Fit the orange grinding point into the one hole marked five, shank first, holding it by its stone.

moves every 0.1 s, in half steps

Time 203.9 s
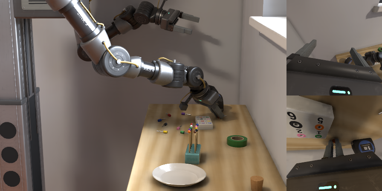C514 R573626679556577532451500587009e476563625 L555548739593523472466530411110e442573773

R500498500
R499480498
R495460496495496499500
R488442491473482490500
R480434489447464480500
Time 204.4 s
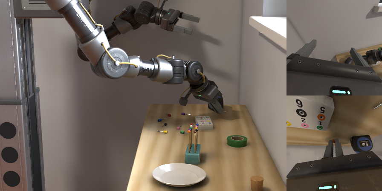C514 R572620678556577529448506585009e475565623 L555548739593523472466530411110e442573773

R473442485425450474500
R470454485414442475500
R471472482408440481500
R473478481407440487500
R472484479404440493500
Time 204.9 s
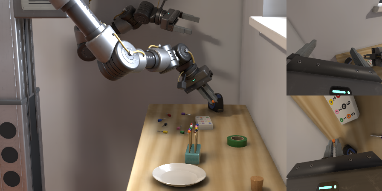C514 R566610675563578504426559532009e485560610 L555548739593523472466530411110e442573773

R472488479403442500500
R472490479402442506500
R473494481402444510500
R471496482406446517500
R471500482406450522500
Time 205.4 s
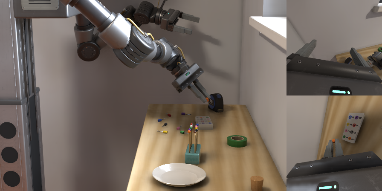C514 R559608670565572475427548451009e495550614 L555548739593523472466530411110e442573773

R471506482415456525500
R472514484426462524500
R477524488449474520500
R483530494470486512500
R491524496487496505500
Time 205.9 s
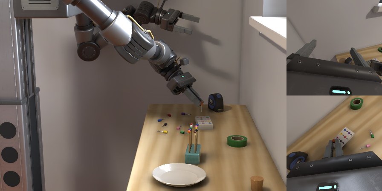C514 R553612667562565456441502419009e494549624 L555548739593523472466530411110e442573773

hold
R499502498500500500500
hold
hold
hold
